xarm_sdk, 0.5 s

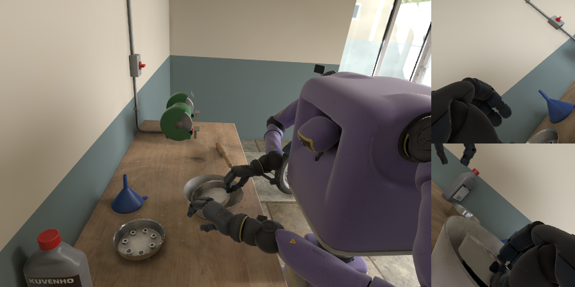R 412 -102 78, 53 12 -84, 82 17 55, 0, tips 17 31 104, 26 44 106, 7 44 106. L 525 155 159, 61 -37 -71, -60 37 -71, 34, tips 17 -15 106, 26 -65 107, 7 -65 107. Camera 538 696 639, -7 -90 -43, -100 5 6
right.set_servo_cartesian([412.1, -102.3, 77.7, 146.9, -0.6, 101.8])
right.set_gripper_position(0)
right.move_thumb(17.0, 30.9, 104.2)
right.move_index(26.3, 43.9, 106.4)
right.move_middle(7.2, 43.9, 106.4)
left.set_servo_cartesian([525.2, 155.0, 159.4, -134.9, 0.3, -121.5])
left.set_gripper_position(345)
left.move_thumb(16.6, -15.4, 105.7)
left.move_index(26.3, -64.6, 106.6)
left.move_middle(7.2, -64.6, 106.6)

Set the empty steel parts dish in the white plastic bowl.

right.set_servo_cartesian([413.8, -101.5, 60.5, 167.0, -0.2, 101.7])
right.move_thumb(20.2, 57.5, 91.2)
right.move_index(26.3, 24.6, 93.3)
right.move_middle(7.2, 30.0, 97.4)
left.set_servo_cartesian([606.7, 178.3, 125.0, -134.0, 0.0, -113.8])
left.move_thumb(16.9, -15.9, 105.2)
left.move_index(26.3, -64.2, 105.9)
left.move_middle(7.2, -64.8, 106.7)
